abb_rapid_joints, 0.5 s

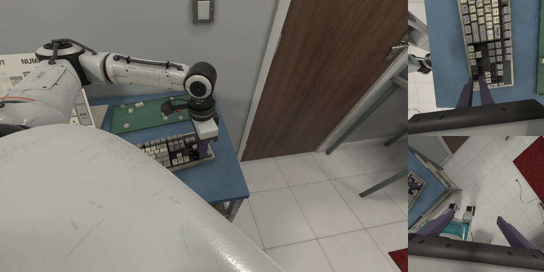R joints 161 40 -116 100 -36 106 -125, 314 -200 1265, 0 0 -100, 0 -100 0, 128. L joints 79 65 -86 125 83 -88 -151, 363 267 897, 0 0 -100, 51 86 0, 17. Torso joints 370. Base. Head 41 49. Camera 129 52 1337, 50 44 -75, 66 -75 0
T_ROB_R: MoveAbsJ [160.6,40.0,-115.9,99.7,-35.9,105.7,-125.0], vmax, fine, tool0;
T_ROB_R: g_MoveTo 128.0;
T_ROB_L: MoveAbsJ [79.5,65.3,-86.1,124.9,83.2,-88.2,-151.0], vmax, fine, tool0;
T_ROB_L: g_MoveTo 17.4;
Set_torso [370.4];
Set_base [0.0,0.0,0.0];
Set_head [41.2,48.7];

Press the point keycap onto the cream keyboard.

T_ROB_L: MoveAbsJ [78.4,65.1,-86.6,124.6,82.0,-87.1,-151.1], vmax, fine, tool0;
T_ROB_L: g_MoveTo 32.4;
Set_base [-0.3,0.0,0.0];
